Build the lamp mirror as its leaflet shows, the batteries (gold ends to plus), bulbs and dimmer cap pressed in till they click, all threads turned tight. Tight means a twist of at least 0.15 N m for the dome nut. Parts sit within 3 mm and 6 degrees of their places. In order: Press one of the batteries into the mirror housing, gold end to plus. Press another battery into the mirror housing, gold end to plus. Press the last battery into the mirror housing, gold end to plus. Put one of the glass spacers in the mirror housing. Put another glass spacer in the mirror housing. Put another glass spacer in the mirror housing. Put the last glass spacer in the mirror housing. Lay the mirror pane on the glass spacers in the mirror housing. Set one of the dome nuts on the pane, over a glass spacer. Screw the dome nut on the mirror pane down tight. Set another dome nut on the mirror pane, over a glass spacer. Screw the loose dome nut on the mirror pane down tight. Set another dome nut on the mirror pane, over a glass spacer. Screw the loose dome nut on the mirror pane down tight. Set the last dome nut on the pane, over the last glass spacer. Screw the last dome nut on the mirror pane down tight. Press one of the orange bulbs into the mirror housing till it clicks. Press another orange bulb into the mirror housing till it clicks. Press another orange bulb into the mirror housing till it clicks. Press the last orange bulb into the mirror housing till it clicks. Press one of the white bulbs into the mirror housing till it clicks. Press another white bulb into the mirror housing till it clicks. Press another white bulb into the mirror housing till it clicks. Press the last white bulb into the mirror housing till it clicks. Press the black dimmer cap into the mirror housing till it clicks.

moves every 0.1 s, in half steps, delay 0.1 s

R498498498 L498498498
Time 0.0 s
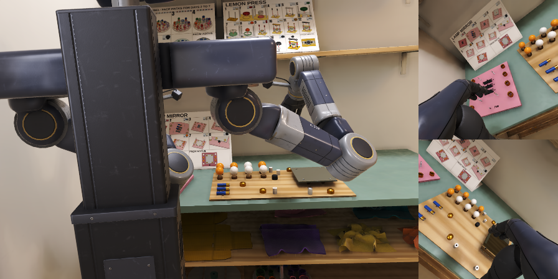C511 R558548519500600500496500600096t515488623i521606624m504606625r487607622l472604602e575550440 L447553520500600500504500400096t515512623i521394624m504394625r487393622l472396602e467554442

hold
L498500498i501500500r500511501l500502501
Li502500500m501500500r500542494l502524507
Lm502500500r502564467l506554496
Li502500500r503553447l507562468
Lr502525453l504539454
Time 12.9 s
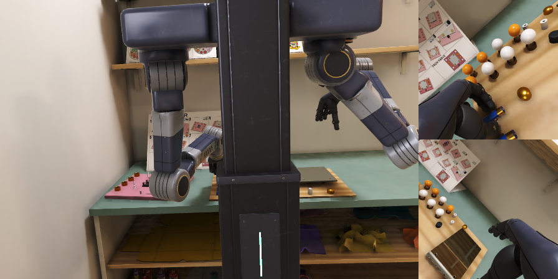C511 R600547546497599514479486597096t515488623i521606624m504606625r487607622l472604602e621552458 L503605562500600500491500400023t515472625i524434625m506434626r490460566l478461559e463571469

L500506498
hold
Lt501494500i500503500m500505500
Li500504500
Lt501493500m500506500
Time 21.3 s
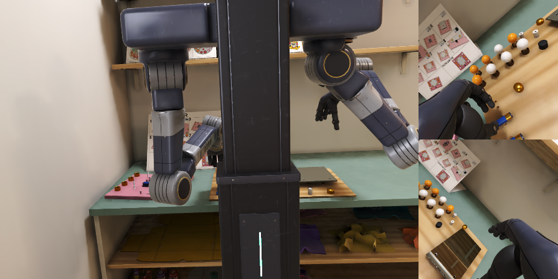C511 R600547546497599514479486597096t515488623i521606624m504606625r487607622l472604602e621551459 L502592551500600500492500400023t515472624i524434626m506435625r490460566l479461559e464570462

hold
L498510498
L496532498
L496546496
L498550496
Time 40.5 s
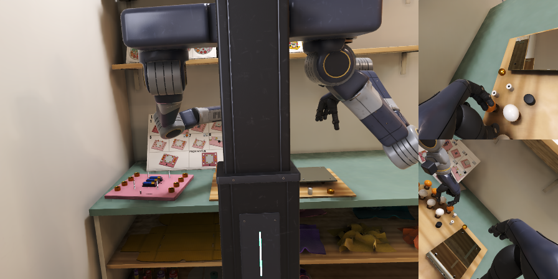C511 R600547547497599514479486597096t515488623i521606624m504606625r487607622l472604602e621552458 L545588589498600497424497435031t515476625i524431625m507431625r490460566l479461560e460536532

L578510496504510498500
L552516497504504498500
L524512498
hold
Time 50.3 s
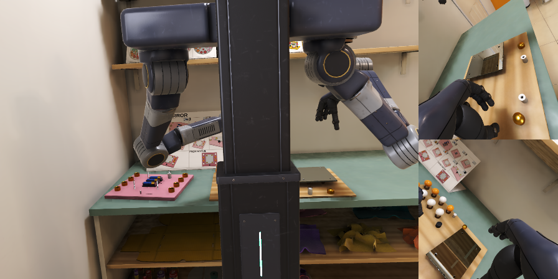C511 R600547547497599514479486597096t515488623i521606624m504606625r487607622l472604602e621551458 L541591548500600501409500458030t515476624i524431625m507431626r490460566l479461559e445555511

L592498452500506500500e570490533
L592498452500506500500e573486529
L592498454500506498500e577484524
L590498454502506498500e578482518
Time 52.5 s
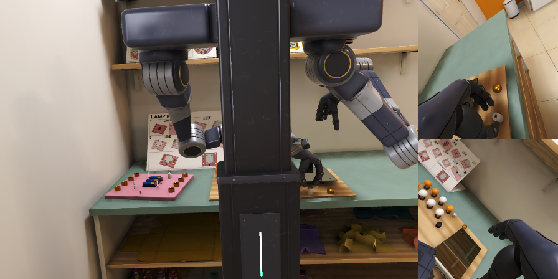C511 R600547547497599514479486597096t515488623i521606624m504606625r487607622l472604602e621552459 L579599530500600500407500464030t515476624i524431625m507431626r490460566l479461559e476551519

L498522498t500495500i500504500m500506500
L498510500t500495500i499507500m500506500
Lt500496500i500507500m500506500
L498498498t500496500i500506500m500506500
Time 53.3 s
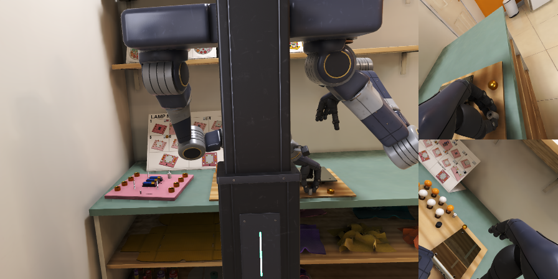C511 R600547546497599514479486597096t515488623i521606624m504606625r487607622l472604602e621552459 L579603530500600500407500464009t515467625i525444627m507444627r490460566l479461559e476553517

L498494498t501488496i498503498m499505497r500500497l500500498
L498482500t502484495i498503498m499506497l501500497
L496468500t501488497m500505498r500500497
L486450501r500500497l501499498e490486515
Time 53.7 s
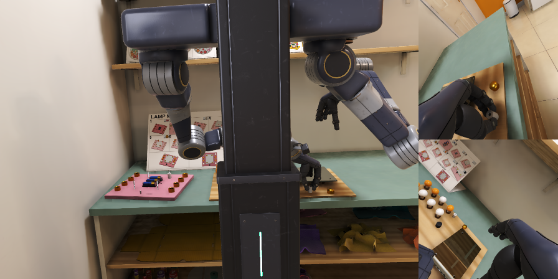C511 R600547547497599514479486597096t515488623i521606624m504606625r487607622l472604602e621552459 L579601530500600500407500464007t515465624i524443626m506444625r490460564l479461557e476552518

L468438503500502500500i499506498l500500498
L435450511r500500497l500500498
L405470518t501488496i499507497m500507497r500500497l500500498
L392486521498502500500t501486495i498508497l500499498e409518477
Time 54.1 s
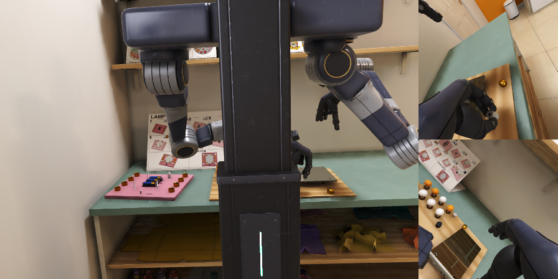C511 R600547547497599514479486597096t515488623i521606624m504606625r487607622l472604602e621551458 L569590532500600501406501465007t515465624i524443626m506444626r491460560l479460555e469551520

L390494522r499499497l500499498e408516469
L390500522500502502500l500499498e413514457
L392502521500502502500e418510450
L392502521e422506450
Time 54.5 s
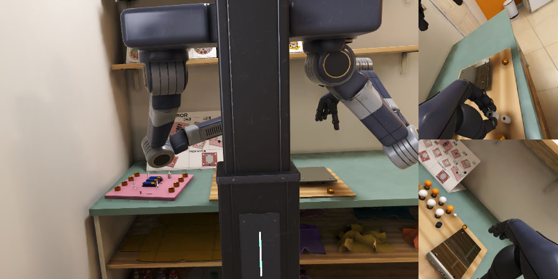C511 R600547547497599514479486597096t515488623i521606624m504606625r487607622l472604602e621552459 L545589537501600501406501466007t515465624i524444625m507444626r490459557l479459552e449556512

L390500522498502502500m499508496r500499499l500499499
L388500522498504502500
L390500524
L390500524
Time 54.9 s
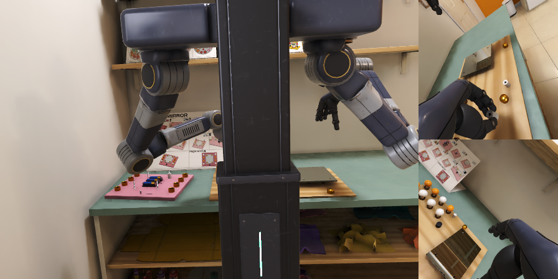C511 R600547547497599514479486597096t515488623i521606624m504606625r487607622l472604602e621552459 L519589543500600500405500468006t515465624i524444625m506444625r490458556l478458551e429556497

L390502522500502500500r500499499e441478456
L390502522
L390500524
L390500524498502502500
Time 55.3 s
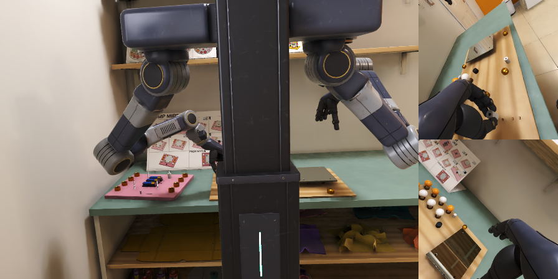C511 R600547546497599514479486597096t515488623i521606624m504606625r487607622l472604602e621552459 L498589547501600501405501468006t515465624i524444625m506444625r490457556l478458551e420552488

L392500523
L392500521
L392498521500502500500
L392500523e475474489
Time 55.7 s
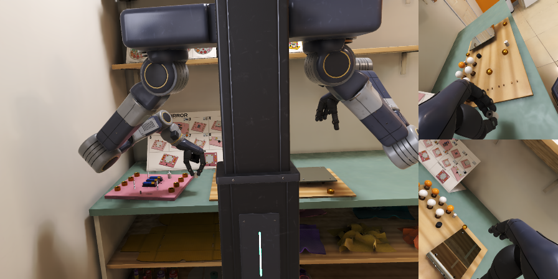C511 R600547547497599514479486597096t515488623i521606624m504606625r487607622l472604602e621552459 L473589553500600500405500470006t515465624i524444625m506444625r490457556l478458551e413548481

L392500523e476472497
L392500523500502502500e478474500
L396500521e483476506
L411498517e485478510
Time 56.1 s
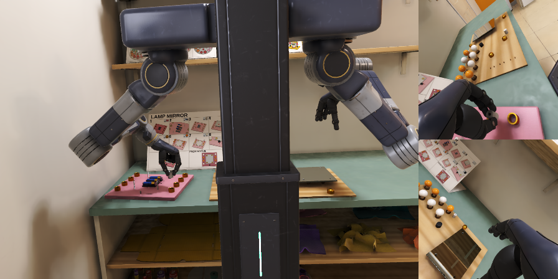C511 R600547547497599514479486597096t515488623i521606624m504606625r487607622l472604602e621552458 L447589559500600500404500471006t515465624i524444625m506444625r490457556l478458551e407541479

L431498513
L462498506
hold
Lt500486496m499507497
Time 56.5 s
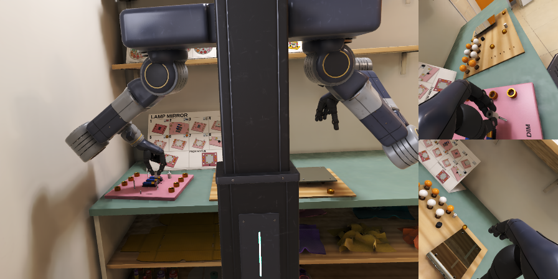C511 R600547547497599514479486597096t515488623i521606624m504606625r487607622l472604602e621552458 L437589560500600500404500471006t515465624i524444625m506444625r490457556l478458551e405539480

hold
L500500500
hold
L500506498
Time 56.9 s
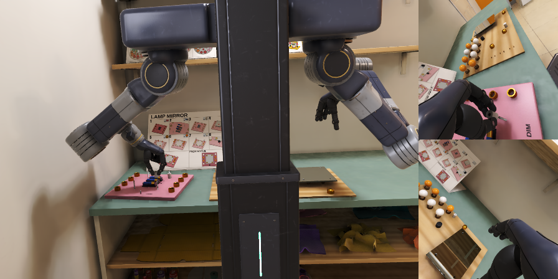C511 R600547546497599514479486597096t515488623i521606624m504606625r487607622l472604602e621552459 L437589561500600500404500471006t515465624i524444625m506444626r490457556l478458551e405539480

L502518496502500498500
L502524496
L502522496502500498500
L502524498
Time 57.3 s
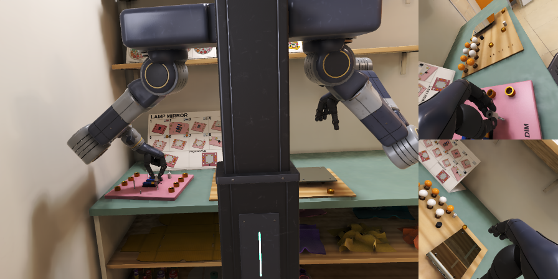C511 R600547547497599514479486597096t515488623i521606624m504606625r487607622l472604602e621552459 L437593560501600501404501471006t515465624i524444625m506444626r490457556l478458551e407541480

L500530498
L500532498
L500528498
L502520498
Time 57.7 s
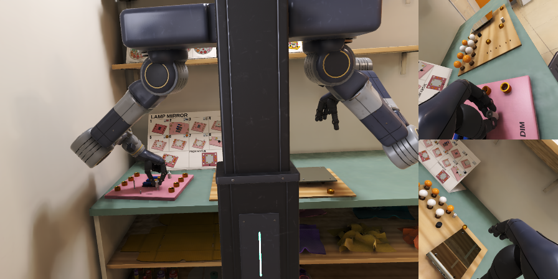C511 R600547547497599514479486597096t515488623i521606624m504606625r487607622l472604602e621552459 L437599560501600501404502471006t515465624i524444625m506444626r490457556l478458551e409543479

L502512498
hold
hold
L500502500t500490496i499506498m500505497
Lt500496499i500502499m500502499
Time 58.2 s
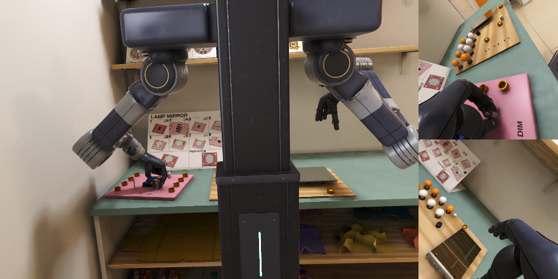C511 R600547546497599514479486597096t515488623i521606624m504606625r487607622l472604602e621552459 L438602560501600501404502471006t515465624i524444625m506445626r490457556l478458551e410545480

Lt500501500i500499500m500499500
L500498498t500502500i500497500m500498500
L500494498t500503500i500496500m500496500e494492503
L502486498t500499500i500499500m500499500
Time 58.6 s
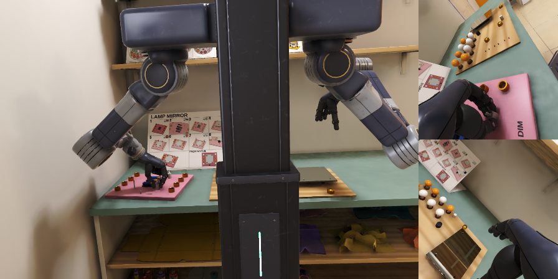C511 R600547547497599514479486597096t515488623i521606624m504606625r487607622l472604602e621552459 L438602560501600501404502471010t515467624i524442625m506443625r490457556l478458551e410545480

L514464495500498500500t500504500i500495500m500494500r500500501l500500501
L531446491500492500500t500508500i500491500m500489500r500500503l501502503
L561452486500484500500t500508499r500501503l500501503
L586472479500478500500t500505500r500502506l501502505e509516475
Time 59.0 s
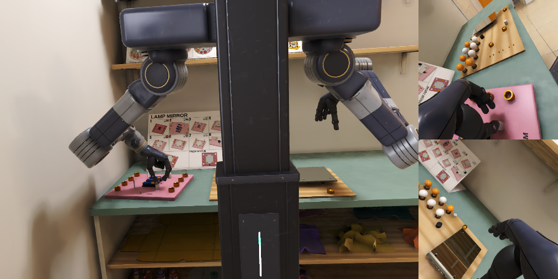C511 R600547547497599514479486597096t515488623i521606624m504606625r487607622l472604602e621551458 L442593559501600501406501467024t515473624i524435625m506435625r490458558l478459553e408543478

L600488475500474500500m501498500r500501504l500501503
L602496475498474500500r500500504
L602498475498474500500r500499503l500500502
L602498475500474500500r500500502
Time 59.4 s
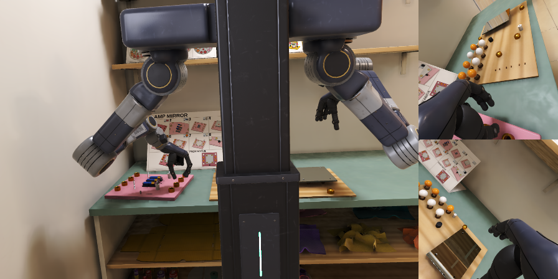C511 R600547546497599514479486597096t515488623i521606624m504606625r487607622l472604602e621552459 L464591554500600500413500450031t515476625i524431625m506431625r490459563l478460556e412548473

L602498475500474498500r500500502
L602498475500474498500l500500502
L602498477500474500500r500501501
L602498477500474500500r500501501
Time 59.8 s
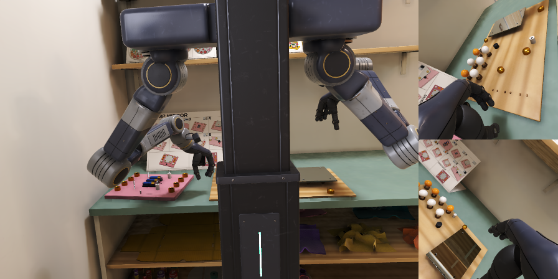C511 R600547546497599514479486597096t515488623i521606624m504606625r487607622l472604602e621552459 L487591549501600500425501434031t515476625i524431625m507431625r490459565l478460559e421556472

L602500475500474500500l501500501
L600500475500474500500
L600498477502474500500e610540491
L600498477502474500500e639536465
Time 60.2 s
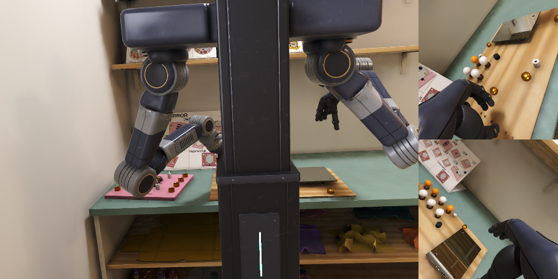C511 R600547547497599514479486597096t515488623i521606624m504606625r487607622l472604602e621552459 L513591544501600500442501419031t515476625i524431625m507431625r490460566l479461560e445568472

L590500477500476502500
L580502478500478502500e653502426
L580502480500478500500e630484438
L588498481500476500500e616474454
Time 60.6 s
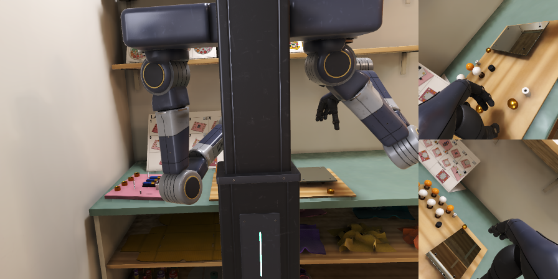C511 R601547546497599514479486597096t515488623i521606624m504606625r487607622l472604602e621551459 L530591540500600500455500411031t515476625i524431625m507431625r490460566l479461560e471570461

L588498479500480502500
L575498482502488502500
L551498489
L521498494
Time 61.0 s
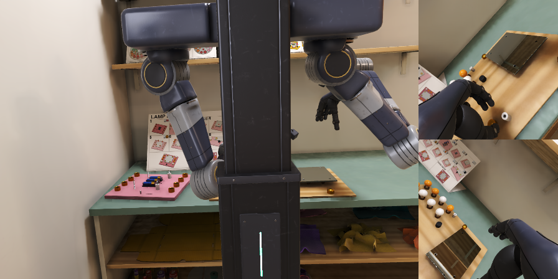C511 R601547547497599514479486597096t515488623i521606624m504606625r487607622l472604602e621551459 L548591536499600500466499406031t515476625i524431625m507431625r490460566l479461560e492564453

hold
hold
hold
L496520498500498498500
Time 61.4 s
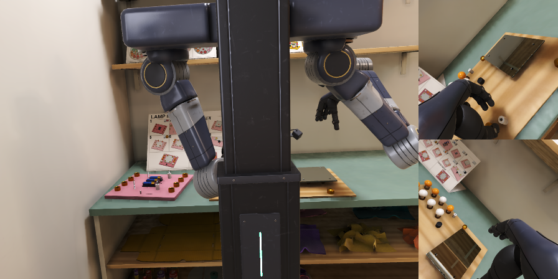C511 R600547547497599514479486597096t515488623i521606624m504606625r487607622l472604602e621551459 L549591536500600500466500406031t515476625i524431625m507431625r490460566l479461560e494563453

L494540499
L494546497
L496544498t500495500i500504500m500504500
L498534498t500494500i500505500m500505500e481508508
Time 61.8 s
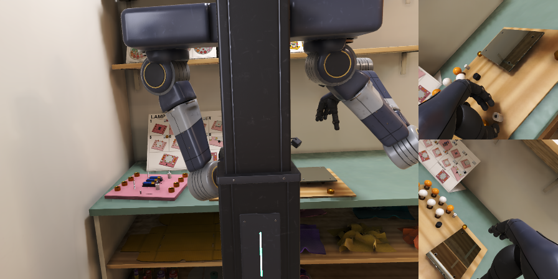C511 R600547547497599514479486597096t515488623i521606624m504606625r487607622l472604602e621551459 L549600536500600500467500406029t515476625i524432625m507431625r490460566l479461560e490565453

L498522498i500505500m500505500
L498510498t500495500i500505500m500505500
Lt500495500i500505500m500505500
Lt500495500i500505500m500505500
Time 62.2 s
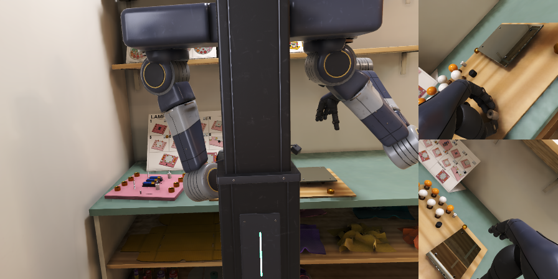C511 R600547547497599514479486597096t515488623i521606624m504606625r487607622l472604602e621551459 L549604536500600500467500405018t515470625i524437625m507437625r490460566l479461560e488566454

Lt500495500i500506500m500505500
Lt500495500i500506500m500505500
Lt500499500i499501500m500506500
Lt501496499i499503499m500502499
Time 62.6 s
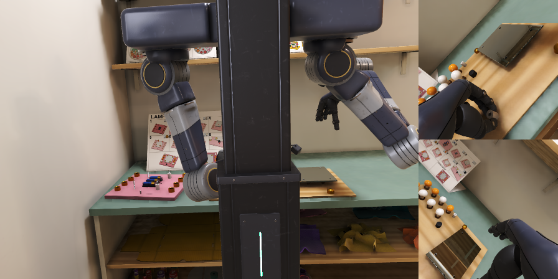C511 R600547546497599514479486597096t515488623i521606624m504606625r487607622l472604602e621551459 L549603536500600500467500406009t514466625i525443626m507443626r490460566l479461560e488566454

L500494498t501490497i498505498m499503498r500500499l500500499
L500482498t502486496i499506498r500500497l500500497
L498474498t501488496m499504498
L498482498i499507498m500505498r500500497
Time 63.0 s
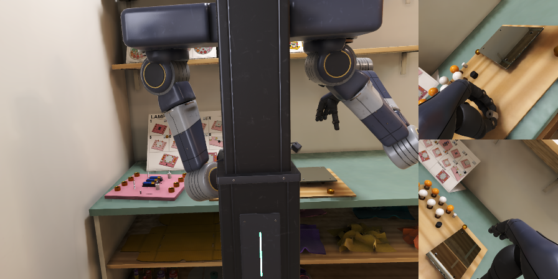C511 R600547547497599514479486597096t515488623i521606624m504606625r487607622l472604602e621551459 L549601536500600500467500405007t515464625i524443626m506443625r490460564l479460558e489566454

L498492498r500500497l501499498
Lt501489497l501499498
Lr500500497l501499498
L496496498r500500497l500500498
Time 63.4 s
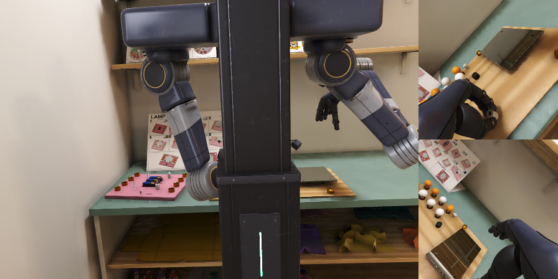C511 R600547547497599514479486597096t515488623i521606624m504606625r487607622l472604602e621551459 L549599536500600500467500406007t514464624i524443626m506443625r490460561l479460555e489565453

L482472504
L463448510i498507497r500499497l500500498
L436452521500498500500
L411470529500496500500l500499498e464516520
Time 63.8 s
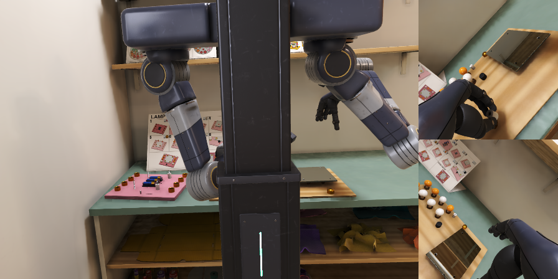C511 R600547546497599514479486597096t515488623i521606624m504606625r487607622l472604602e621551459 L543592538501600500467500405007t514464625i524443626m506443625r491459558l479460553e490565453

L397484533500496500500t502488496m500506497r499499499e444520526
L393490535500496500500e438518527
L395496533500494500500r499499499l500499499e431516529
L399500531r500498499e408514540
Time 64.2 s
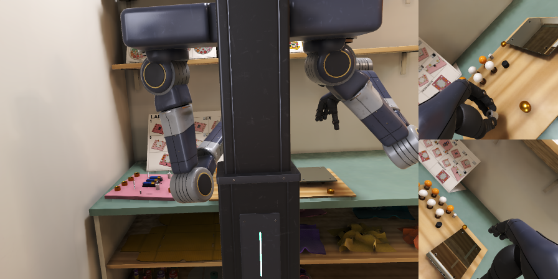C511 R600547547497599514479486597096t515488623i521606624m504606625r487607622l472604602e621551459 L521589545501600500471500404007t514464625i524443626m507443625r490458557l478459552e479569458

L413498529500496500500t502489497m499505498e379506555
L422498526e387494550
L426500524500496500500
L417500529m500504498
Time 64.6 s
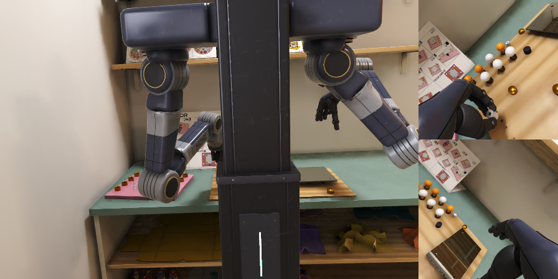C511 R600547547497599514479486597096t515488623i521606624m504606625r487607622l472604602e621551458 L500589553500600500474500403007t514465625i524443625m506443625r490457556l478458551e452569469

L405498536500496500500e466494502
L400500543e474494505
L402502546500496500500e461488516
L403500550500494502500t502487496i498508498m500505498e446482526
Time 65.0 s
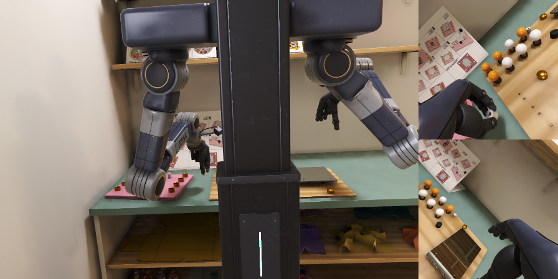C511 R600547546497599514479486597096t515488623i521606624m504606625r487607622l472604602e621551458 L479589562500600500477500403007t514465625i524443625m506443625r490457556l478458551e443567471

L403498552t502485495m500506497e443478530
L405498554502496500500i498509497e443474532
L407498556502494500500e445470532
L410498558
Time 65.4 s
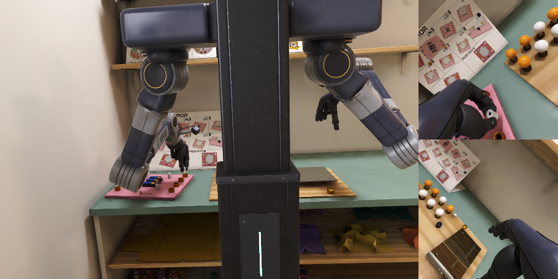C511 R600547547497599514479486597096t515488623i521606624m504606625r487607622l472604602e621552459 L458589574500600500480500402006t514464625i524443626m506443625r490457556l478458551e430561478

L410500560500496500500t502485495
L412500560500494500500
L412498560
L410498560502496500500
